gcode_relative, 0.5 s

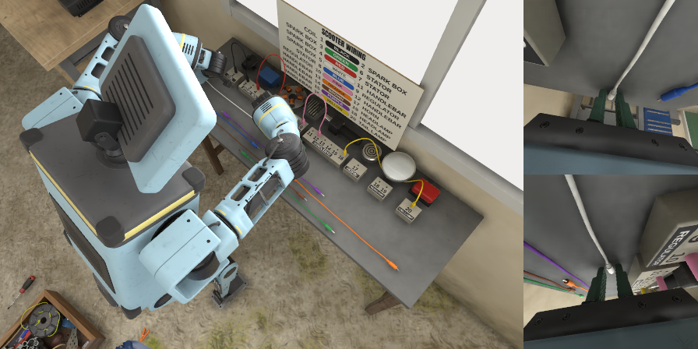R 532 -120 17, 7 -64 -76, 99 10 0, 18. L 520 397 16, -2 65 -76, -100 -2 1, 17. Base. Camera 80 -540 1189, 23 35 -91, 70 -71 -10

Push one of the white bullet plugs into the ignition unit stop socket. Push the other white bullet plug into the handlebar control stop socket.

T1 G91 G1 X-0.1 Y-0.2 Z-2.1 A0.0 B0.0 C0.0 S0.0
T2 G91 G1 X-0.3 Y-0.1 Z-2.1 A0.2 B0.0 C-0.4 S0.5
